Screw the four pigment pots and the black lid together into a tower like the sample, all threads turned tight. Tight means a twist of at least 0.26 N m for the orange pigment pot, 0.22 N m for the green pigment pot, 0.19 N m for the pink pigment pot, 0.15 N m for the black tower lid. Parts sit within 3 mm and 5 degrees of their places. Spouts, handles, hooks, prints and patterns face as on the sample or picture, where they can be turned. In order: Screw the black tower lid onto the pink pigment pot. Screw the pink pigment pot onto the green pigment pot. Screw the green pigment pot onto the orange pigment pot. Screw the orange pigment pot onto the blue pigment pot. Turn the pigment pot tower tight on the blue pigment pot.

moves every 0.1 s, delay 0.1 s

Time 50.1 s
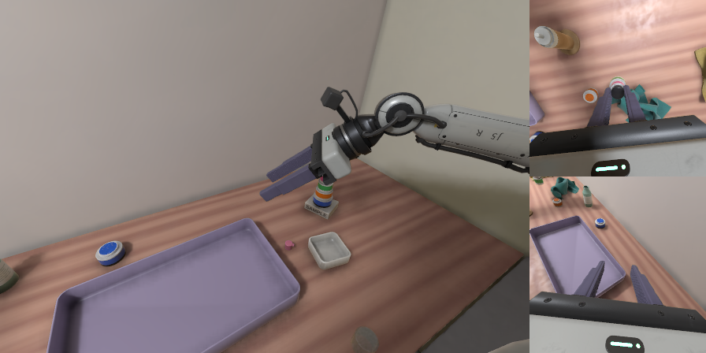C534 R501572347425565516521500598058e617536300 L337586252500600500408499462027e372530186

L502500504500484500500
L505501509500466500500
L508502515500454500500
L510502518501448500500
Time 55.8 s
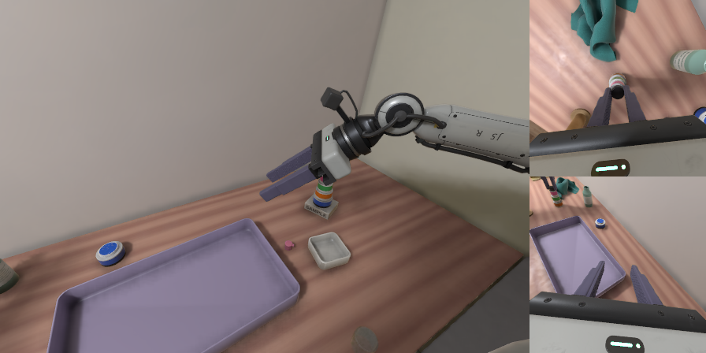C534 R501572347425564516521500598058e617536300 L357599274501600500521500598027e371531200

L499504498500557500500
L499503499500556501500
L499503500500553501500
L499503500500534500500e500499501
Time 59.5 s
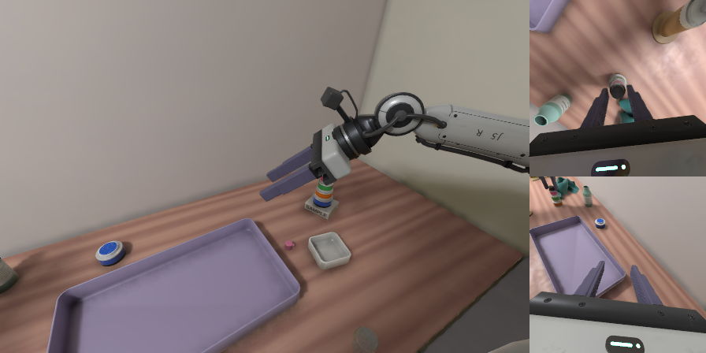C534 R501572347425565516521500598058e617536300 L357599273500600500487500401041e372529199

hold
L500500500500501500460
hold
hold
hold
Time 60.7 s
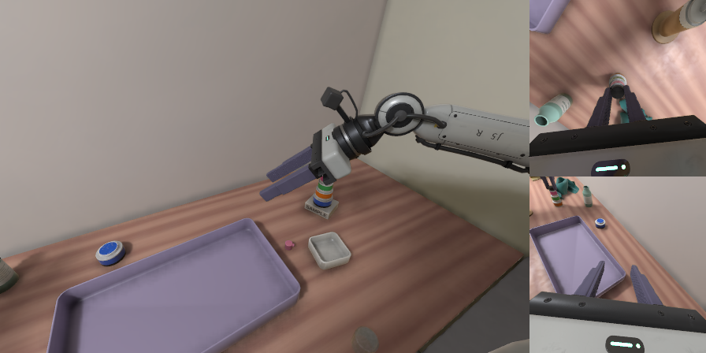C534 R501572347425565516521500598058e617536300 L357599273500600500486500401027e371529199

L500501500500532500500
L500502499500546500500
L500503499500551500500
L500503500499551500500
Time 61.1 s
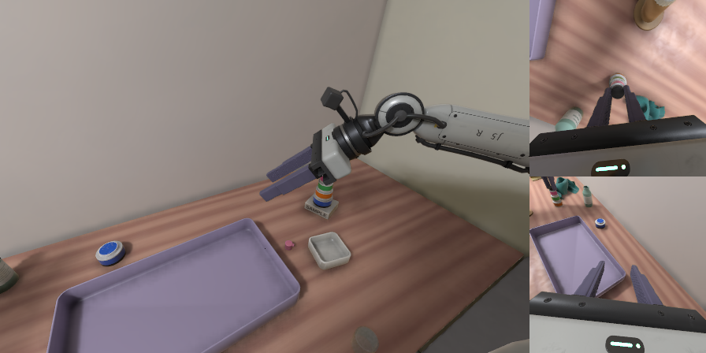C534 R501572347425565516521500598058e617536300 L357599273500600501449500414027e371530199

L500504500499551500500e500500502
L500505500500552500500e500499500
L500505499500552500500e500500499
L499506499499552500500
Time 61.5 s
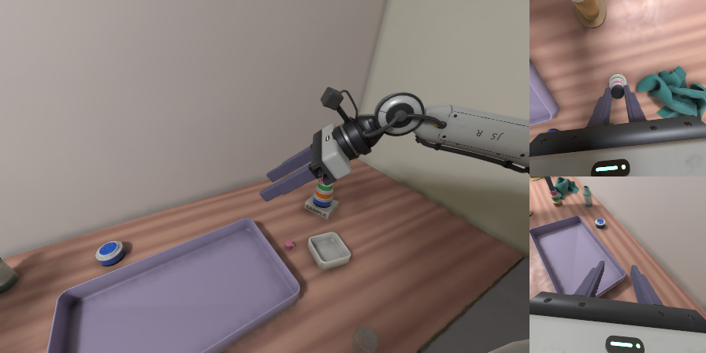C534 R501572347425564516521500598058e617536300 L357599274500600501403500474027e371530199

L499507499499551500500
L499507499500551500500
L499507499500552500500
L499507499499552501500
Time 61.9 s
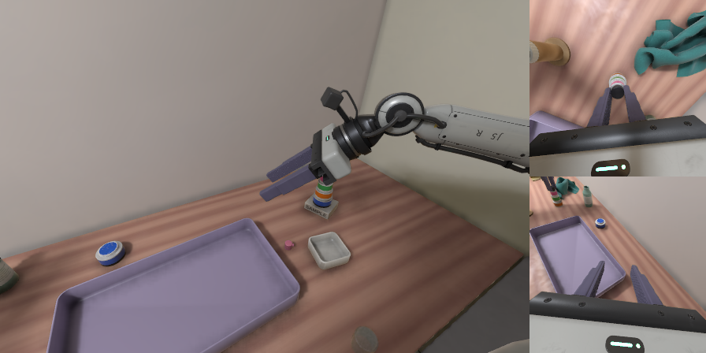C534 R501572347425564516521500598058e617536300 L357599274500600501413500549027e371531199

L499507499499551501500e500500500
L499507499500551500500e500500499
L499507499500552500500e500501499
L499507499500552500500e500501499
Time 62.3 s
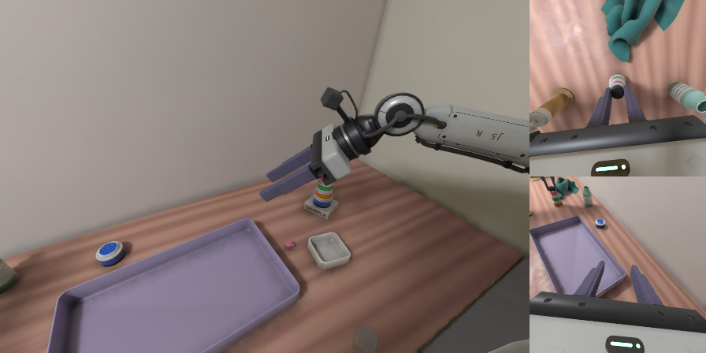C534 R501572347425564516521500598058e617536300 L357599274501600500472500596027e371531200

L499507499500551500500
L499507499500551500500
L499507500500551500500
L499507500500552500500
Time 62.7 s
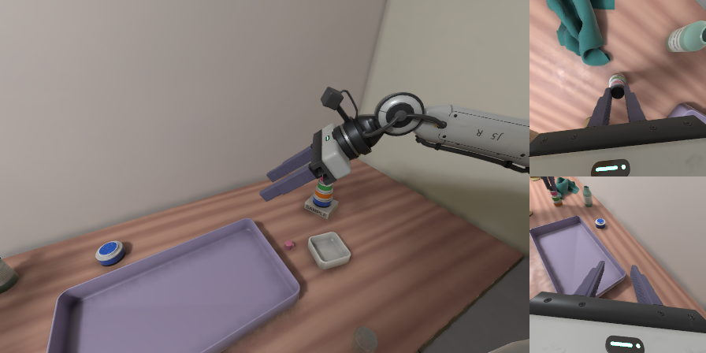C534 R501572347425564516521500598058e617536300 L357599273501600500547500588027e371531200

L499507500500552500500
L499507499500540500500
L499507499500519500500
hold
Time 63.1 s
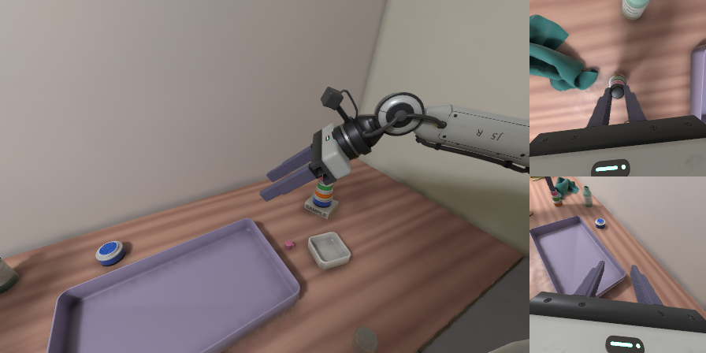C534 R501571347425564516521500598058e617536300 L357599274500600500593500537027e371532200

hold
R499500500500500500524 L499500499
L499492499500497500500e501493499
L500479500500484500500
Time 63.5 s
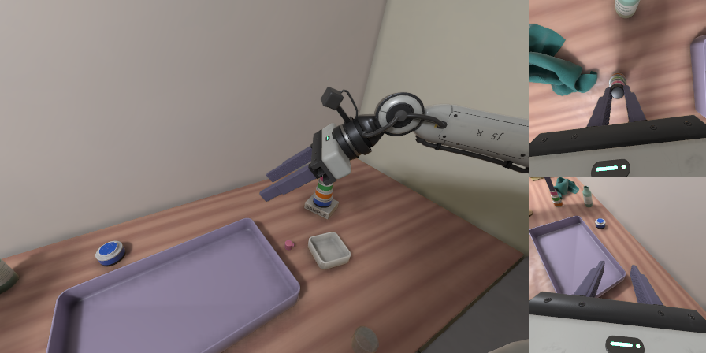C534 R501571347425564516521500598058e617536300 L357599273500600500594500533027e371532199

L502468502500469500500
L505468506500456500500
L508472510500449500500
L515481516500446500500
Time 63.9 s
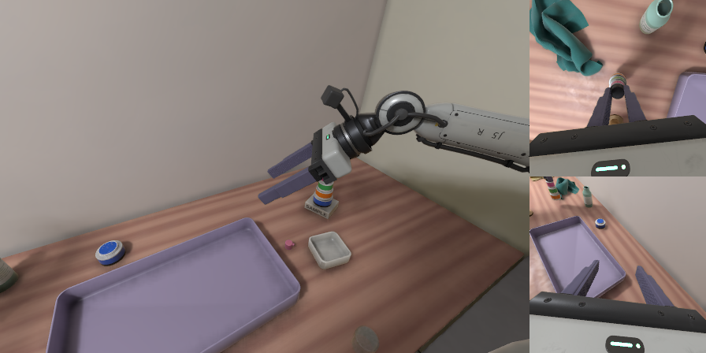C534 R501571347425564516521500598082e617536300 L358586275500600500566500575027e372528201

L520489522500445500500e503490520
L521495524500445500500e504489521
L521497525501445499500e505489521
L522498525501445499500
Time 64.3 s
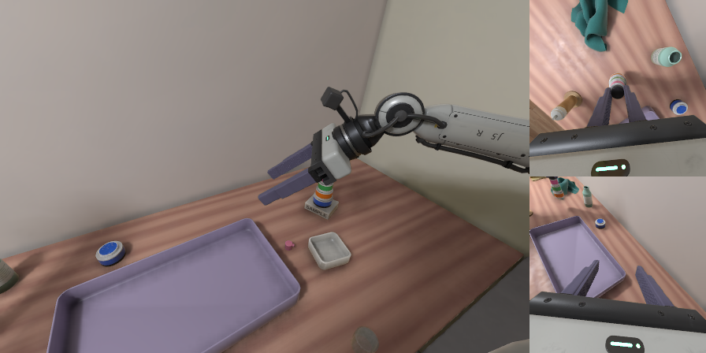C534 R501572347425564516521500598082e617536300 L366582284500600500490500600027e373524209

R498501500 L522498525500445500500
R488504498500502500500 L522497525500445500500
R476509496500504499500 L522497525501446500500
R460514493499506498500 L521498525501446500500
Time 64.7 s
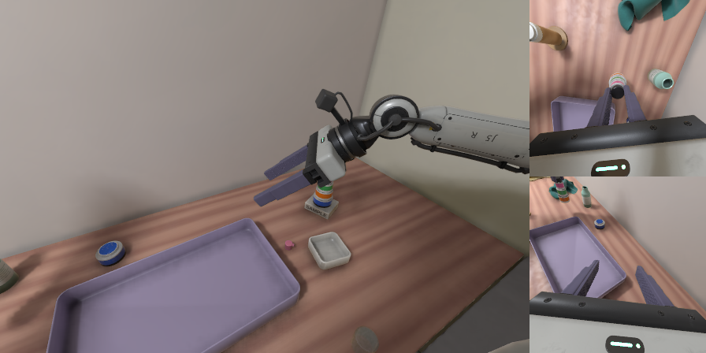C534 R498573347426565517523500597082e616536301 L376581295500600500421500561027e376520219

R449517491499508499500 L521499525500445500500e512490523
R444519490500509499500 L521499525500445500500e514488524
R444518490500510499500 L522498525501445500500
R443518490500510500500 L522499524501445500500
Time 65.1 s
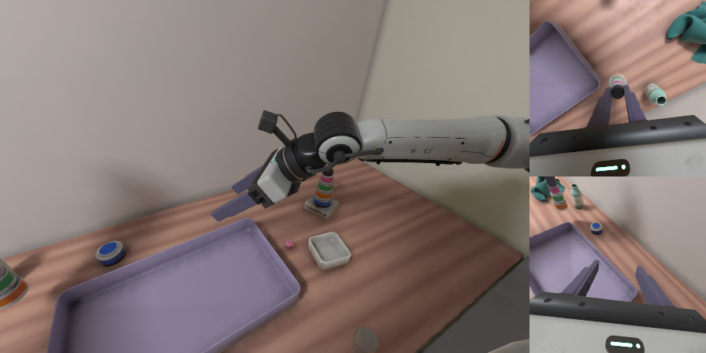C534 R476580343430567525534500594082e601532315 L385580306500600500401500484027e381516230

R443518490501510500500e436503528 L522500524500445500500
R443518491501510501500e432507522 L522500525500445500500
R443518491501510501500e430511515 L522500525500445501500
R443518490501509501500e427514507 L521500524501446500500
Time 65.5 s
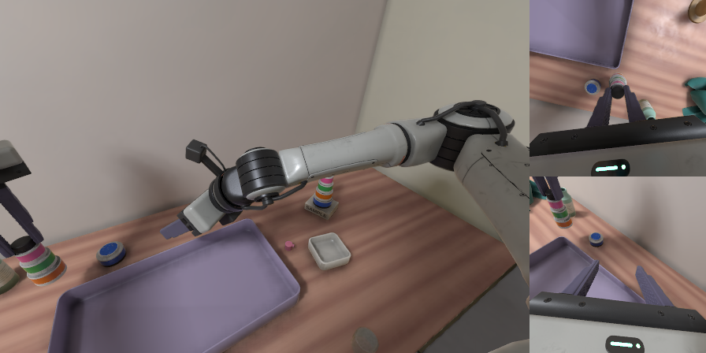C534 R451589338434567535547500588082e573534327 L395581317500600500445500417027e388514240

R443518490501509501500e429516500 L521500524501446500500
R444517491501510501500e430516493 L521500525500445500500
R446519491501510501500 L522502524500445500500
R453520493501508501500 L519503521500445500500
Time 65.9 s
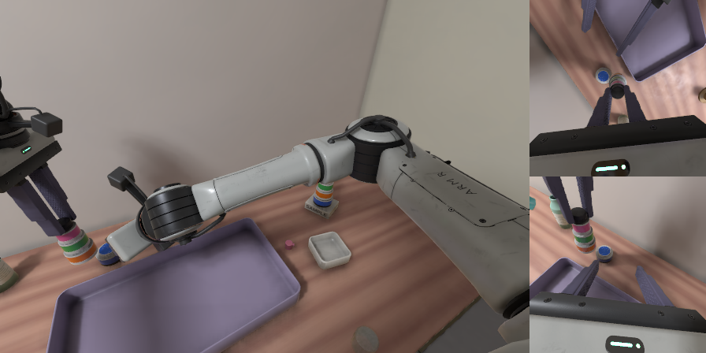C534 R427596334439566545559500581082e542539327 L404580327500600499523499403027e398512251

R463521494501506501500 L516504518501447500500
R477521497501504501500e472512487 L513503513501455500500
R489519499e485511492 L509502509500465500500
R496511500e496508497 L504501505500480500500
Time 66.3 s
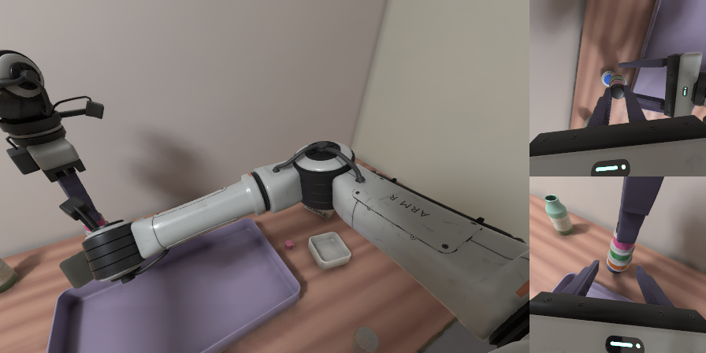C534 R413605331442565550565500576082e522546321 L411582334500600500582500442027e407513259

Re498502499 L501501502500493500500
hold
R501500500
hold
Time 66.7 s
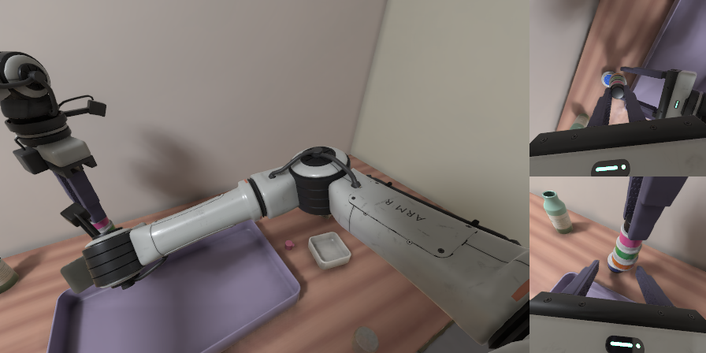C534 R412607331442565550565500576082e521548320 L411582335500600500588500453027e409514260

R500501501500501500500 L500500500500499500500
R497503502 L494503502500493500500
R495505504 L489507505500486500500
R493509508 L486510506500483500500
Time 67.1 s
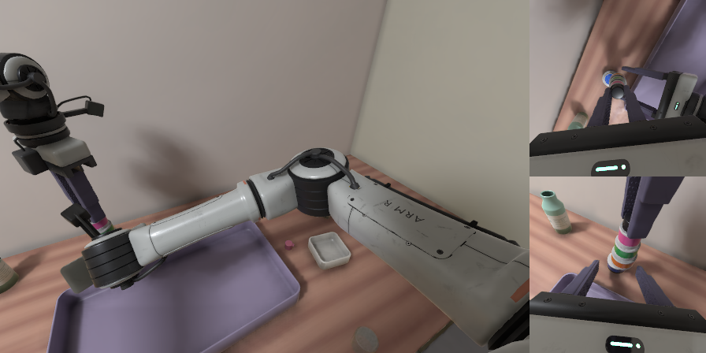C534 R411608332443565550566500575082e521548320 L410583336500600500591500459027e409514261

R491512510 L487511506500484500500
R489513510 L491511504500489500500
R489512509 L495509502500494500500
R491510508500500501500 L498508501
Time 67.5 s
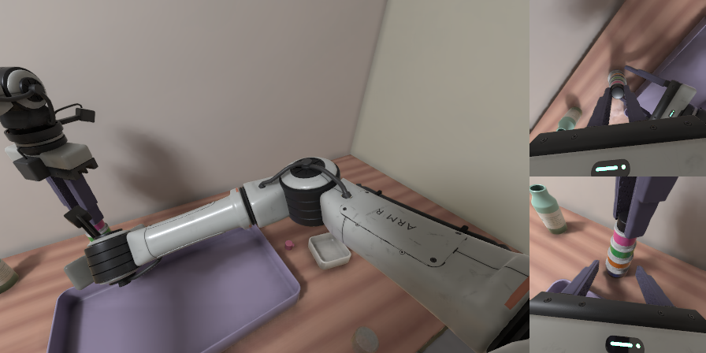C534 R407613336443565550566500575082e518551318 L405588338500600499598499478027e410519263

R492508507 L499509501
R495507506 L500509500
R496505504 L500507500
R498503501 L500505500
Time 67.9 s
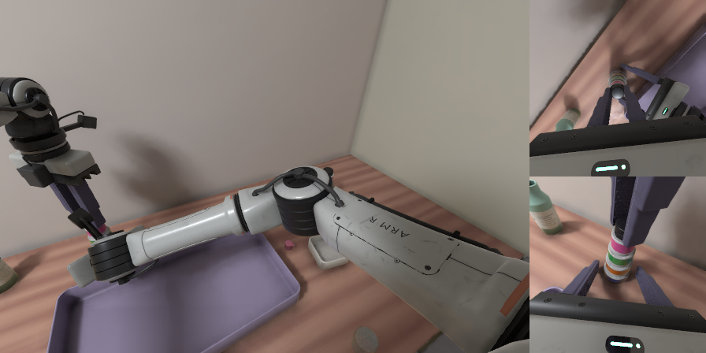C534 R404616339442564550566500575082e515554316 L405591338500600500598500479027e410521264

L500505500500500500500
hold
R499500501
hold
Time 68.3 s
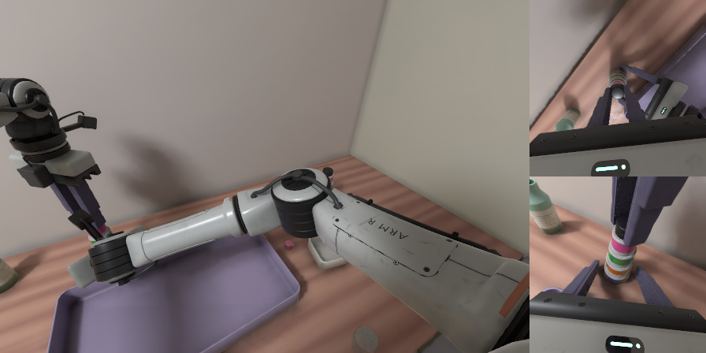C534 R404617339442564550566500575082e515555315 L405591338500600500598500479027e410521264

hold
R500500500500500500460 L500504500500523500500
R500500500500500500460 L500504500500546500500
R500500501500500500460 L500504500499555500500
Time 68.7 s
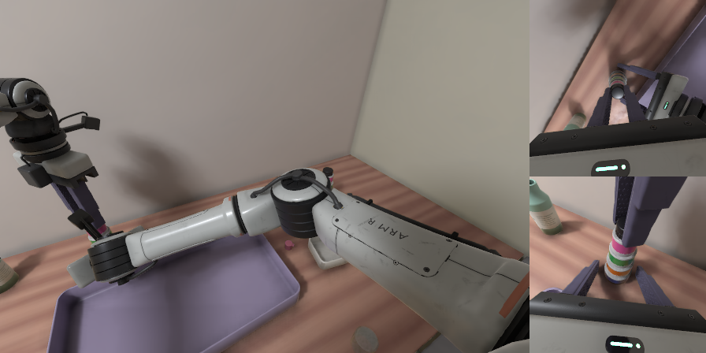C534 R404617339442564550566500575082e515555315 L405591338500600500591500458027e409521263

L499504500499557500500
L500504500500557500500
R500501500500500500460 L500504499500557500500
R500501500500500500490 L500504499500557500500
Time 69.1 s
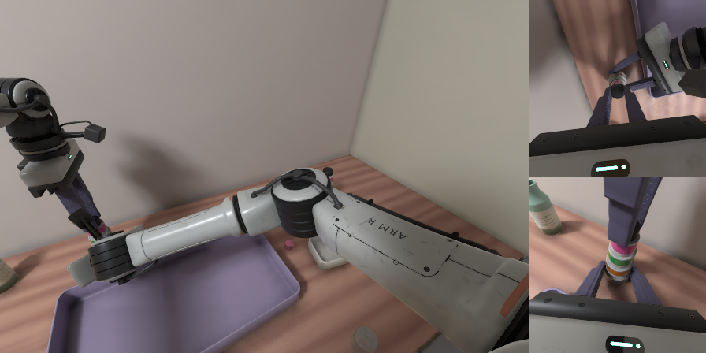C534 R404617339442564551566500575056e515554315 L405591339500600500530500405027e409522264

R500501500500500500490 L500504499499557500500
R500501500500500500490 L500504499499557500500
L500504499500557500500e498500500
L500504499500557500500
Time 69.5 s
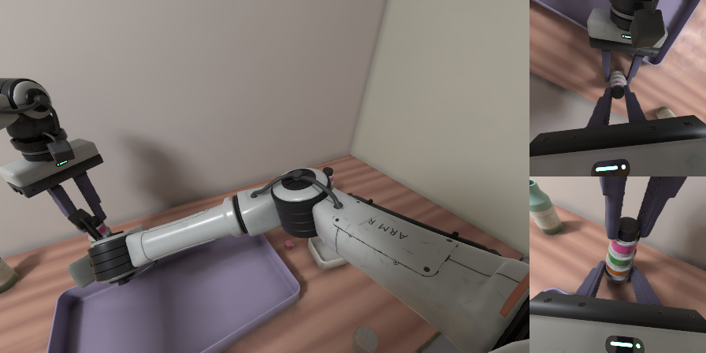C534 R404617339442564551566500575056e515555315 L405591338500600500449500414027e408524263

L500504499499556500500
L499504500499556500500
L499504500500557500500
L499504499500557500500
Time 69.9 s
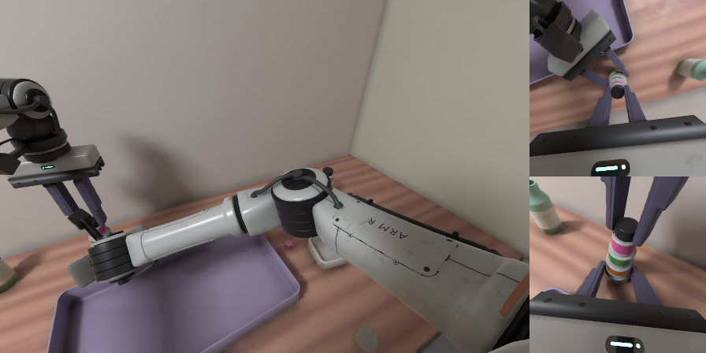C534 R404617339442564551566500575056e515554315 L405591339500600500402500480027e408524263

L499504499500557501500
L499504499499557501500
L499504500499557500500
L499504500499557500500
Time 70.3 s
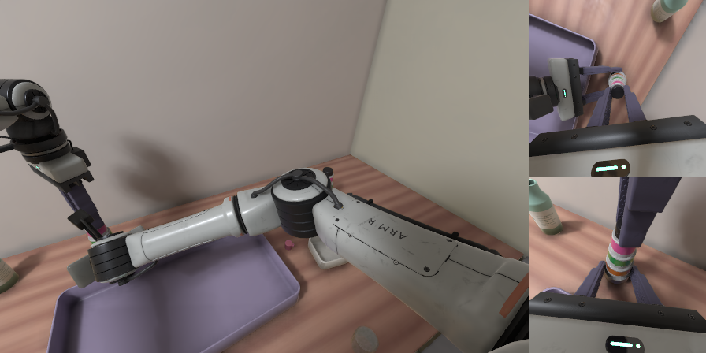C534 R404617339442564550566500575056e515555315 L405591338500600501420500560027e407525263

L499504499500557501500
L499504499500556501500
L499504500499556500500
L499504500499557500500
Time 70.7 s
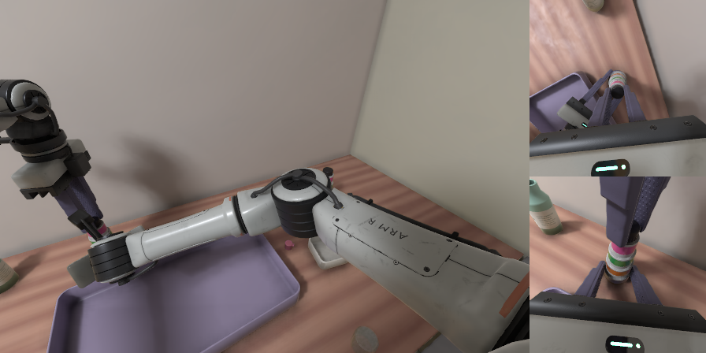C534 R404617339442564551566500575056e515555315 L405591338500600501490499600027e406526263

L499504500500557501500
L499504500500557501500
L499503500500557500500
L499502500499557500500e502499500
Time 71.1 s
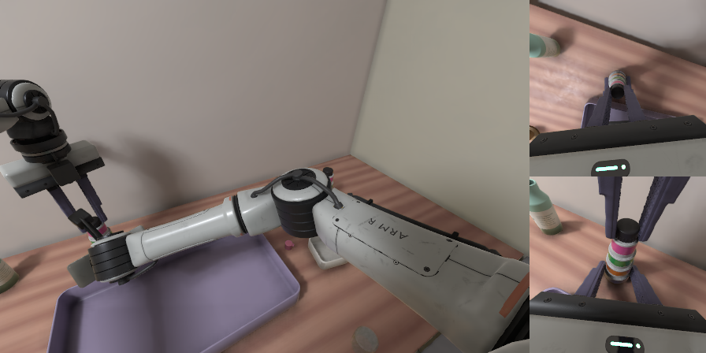C534 R404617339442564550566500575056e515555315 L405592338500600500568499574027e406528263

L499502500500553501500
L499502500500533501500
L499501500500512500500
hold
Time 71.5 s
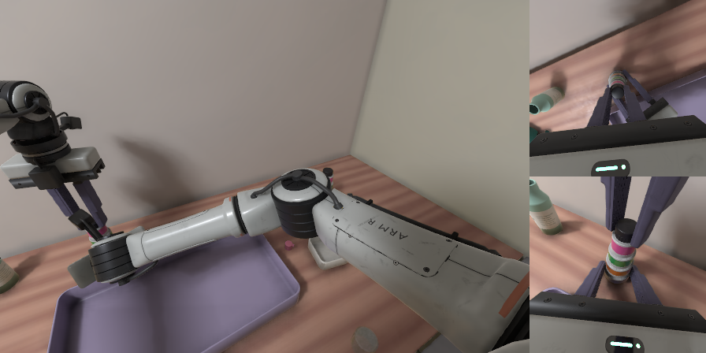C534 R404617339442564551566500575056e515555315 L405592338501600500597499522027e406528263

hold
L499502500500500500514
hold
hold
hold
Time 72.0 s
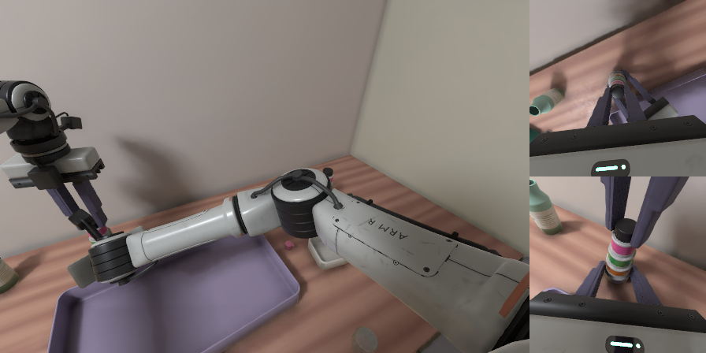C534 R404617339442564551566500575056e515555315 L405592338501600500598499522038e406528263

L500499500500497500500
L500499500500479500500
L500499500500458500500
L501499501500449500500
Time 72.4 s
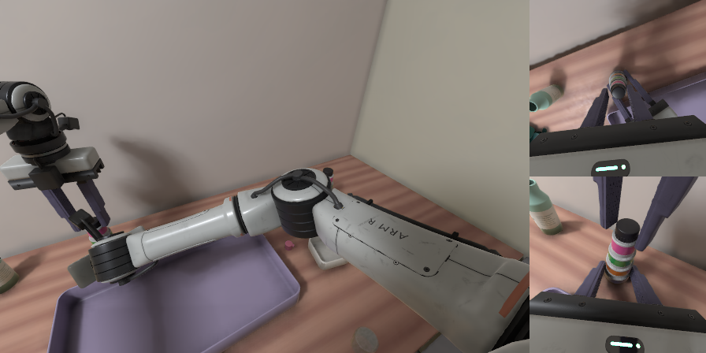C534 R404617339442564551566500575056e515555315 L405592338501600500594499534041e406528263

L501499501500448500500
L500500500500447500500
L500501500500447500500
L500501500500447500500
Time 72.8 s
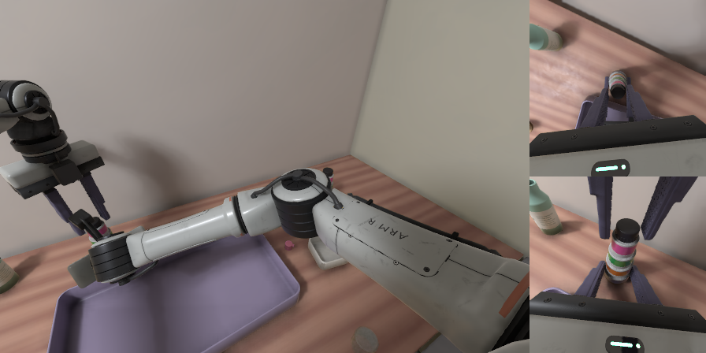C534 R404617339442564551566500575056e515555315 L405592338500600500543500590041e406527263

L500500500500447500500
L500500500500447500500
L500500501500447500500
L500500501501448500500
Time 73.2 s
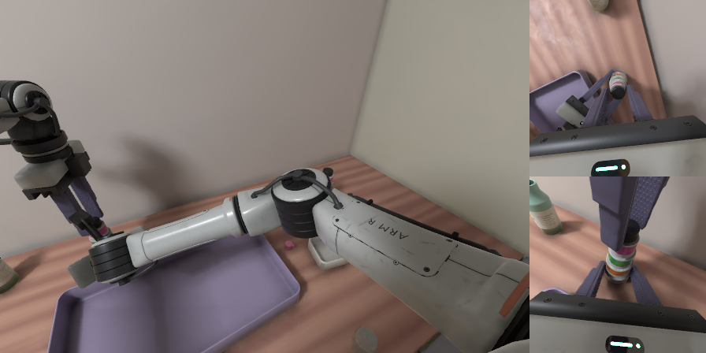C534 R404617339442564551566500575056e515555315 L405592338500600500466500594041e407527263

L500500500501448500500e500494500
L499501499500447500500
L500500500500447500500
L500500500500447500500
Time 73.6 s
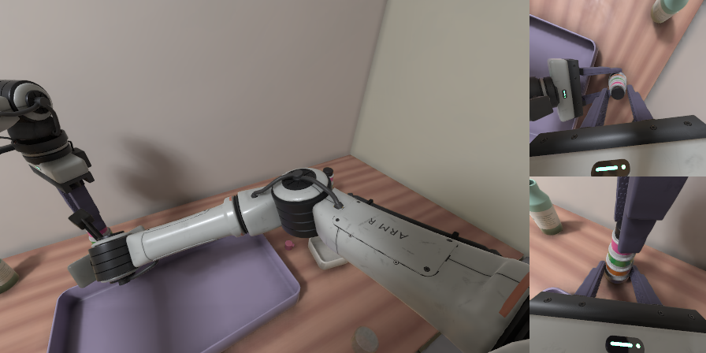C534 R404617339442564551566500575056e515555315 L405592338499600500409499542041e407525263

L499500500500447500500
L499501500500447500500
L500500500501447500500
L500500501501447500500
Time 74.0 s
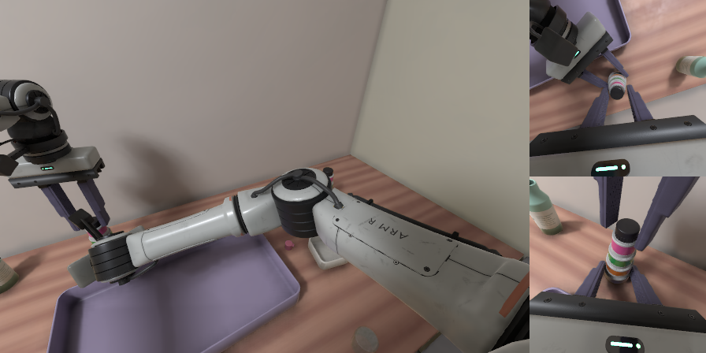C534 R404617339442564551566500575056e515555315 L405592338500600500407499464041e408524263

L500500500500448500500
L500500500500448500500
L500500500500447500500
L500500500500447500500
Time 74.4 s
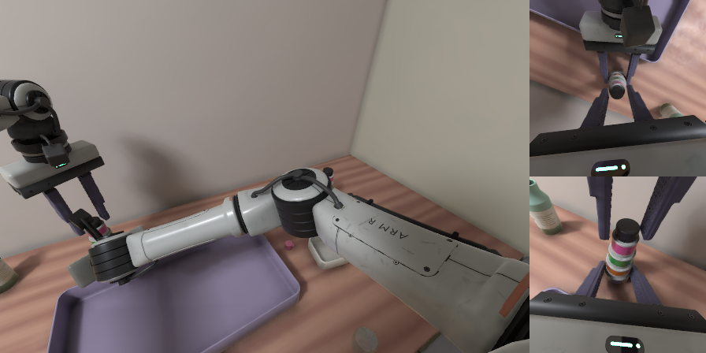C534 R404617339442564550566500575056e515555315 L405592338500600500459500409041e408524263

L500500500500447500500e503495501
L500500500500447500500
L500501500500451500500
L500501500500469500500
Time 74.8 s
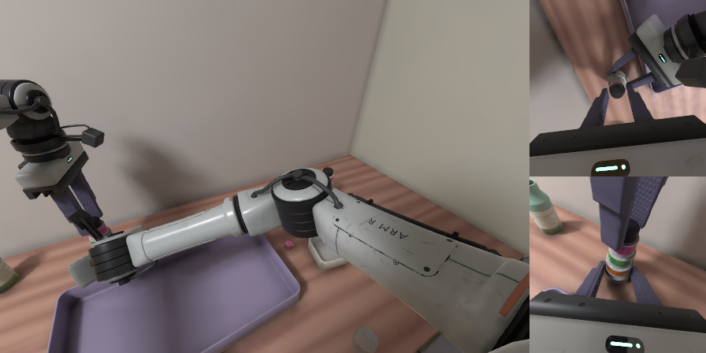C534 R404617339442564551566500575056e515555315 L405592338500600500537500407041e409522263

hold
hold
hold
L500500500500500500460
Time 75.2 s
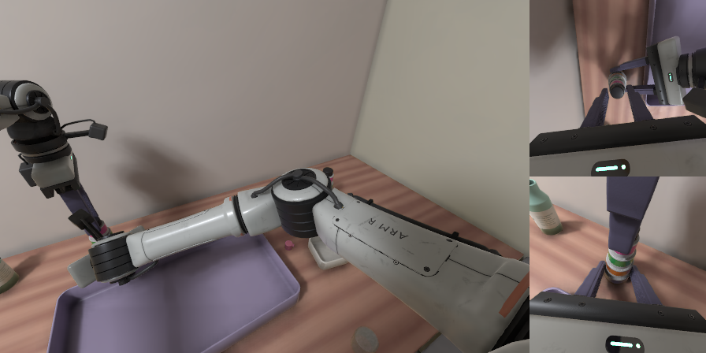C534 R404617339442564551566500575056e515555315 L405592338500600500561500420041e409522263

hold
hold
hold
hold
hold
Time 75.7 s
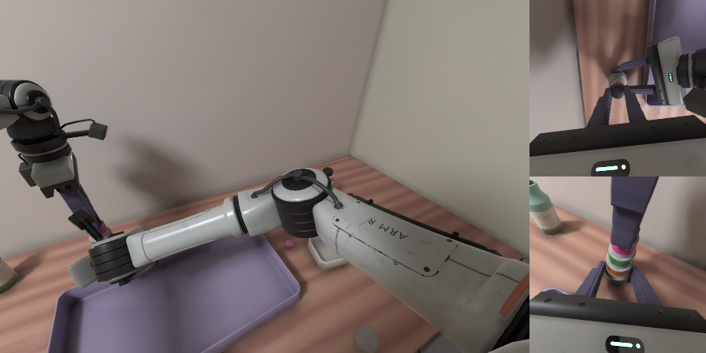C534 R404617339442564551566500575056e515555315 L405592338500600500561500421028e409522263

L500501500500512500500
L500501500500533500500
L500502500499548500500
L500502500499552500500
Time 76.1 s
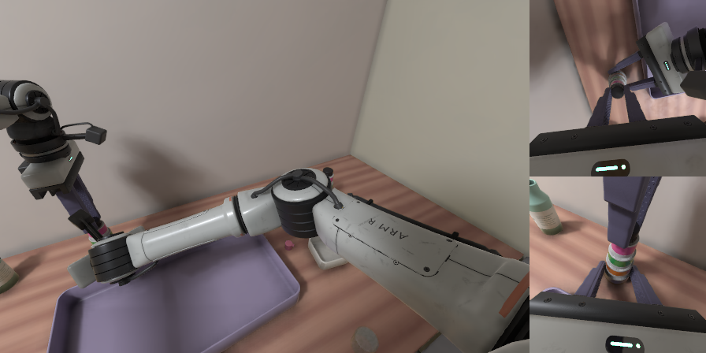C534 R404617339442564551566500575056e515555315 L405592338500600500533500405027e408522263

L500502500500553500500
L500502500500553499500
L500502500499553499500
L500502500499553500500
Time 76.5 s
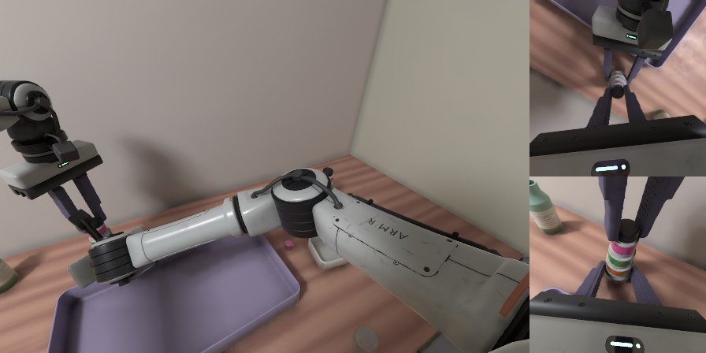C534 R404617339442564551566500575056e515555315 L405592338500600500456500410027e408524263

L500502499500553500500
L500502499500553500500
L500502499499553500500
L499502500499552500500
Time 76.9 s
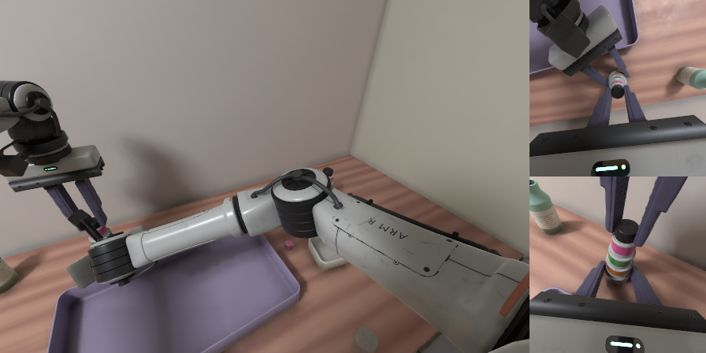C534 R404617339442564551566500575056e515555315 L405592338499600501405500469027e407525263

L499502500499552500500
L499502499499553500500e501499500
L499502499500553500500
L499502500500553500500
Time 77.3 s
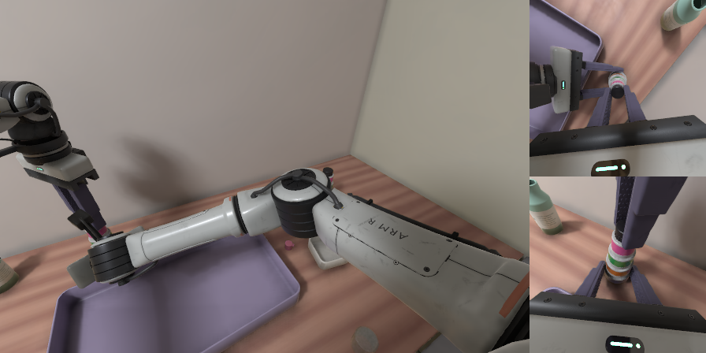C534 R404617339442564550566500575056e515555315 L405592338500600501411500545027e407525263

L499502500499553500500
L499502500499553501500
L499502500500553501500
L498502500500552500500
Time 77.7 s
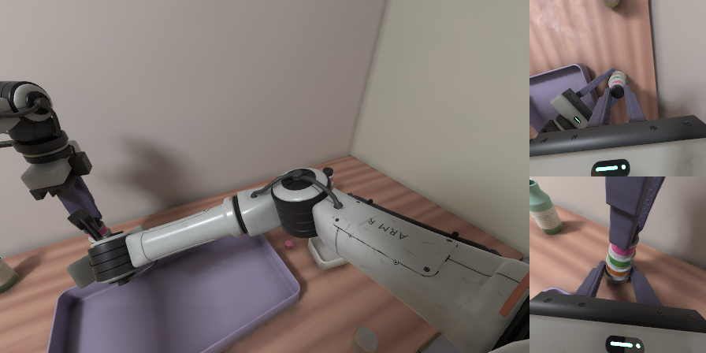C534 R404617339442564550566500575056e515555315 L405592338500600500470500595027e407526263

L498502500500552500500
L499502500500553501500
L499502500500553501500
L499502500500553500500
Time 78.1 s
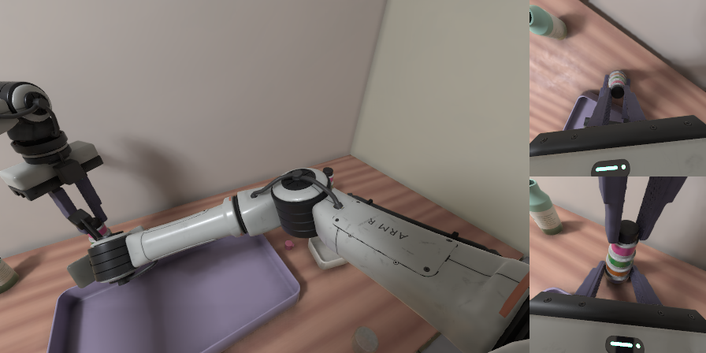C534 R404617339442564550566500575056e515555315 L405592338500600501547499588027e406527263

L499502501500553500500
L499502501500553501500
L499502501500541501500
L499502500500520500500
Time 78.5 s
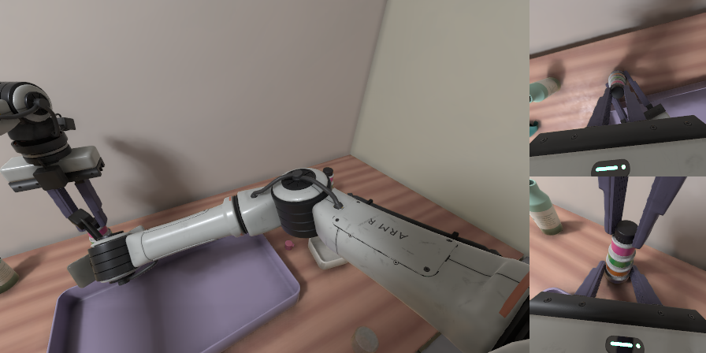C534 R404617339442564551566500575056e515555315 L405592338500600500595500531027e406528263

hold
hold
L499502501500499501514
hold
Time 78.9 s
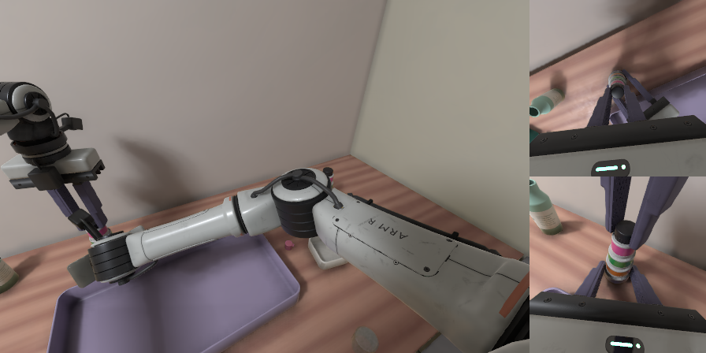C534 R404617339442564551566500575056e515555315 L405592338501600500598499521027e406529263

hold
L500501500500500500500
L500499500500496500500
L500499500500478500500
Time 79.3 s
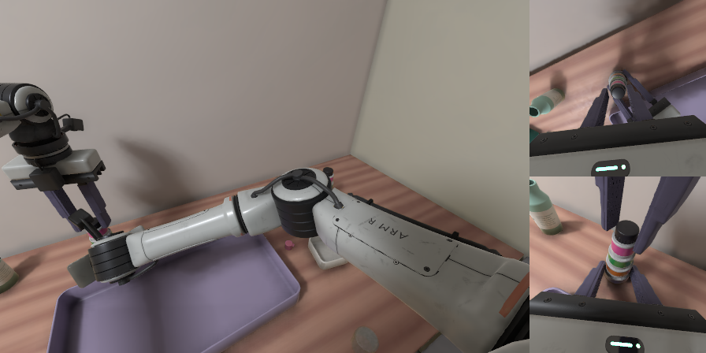C534 R404617339442564551566500575056e515555315 L405593338500600500598500522041e406529263

L500499501500458500500
L500499501500448500500
L500499500500447500500e501494499
L500499500500447500500
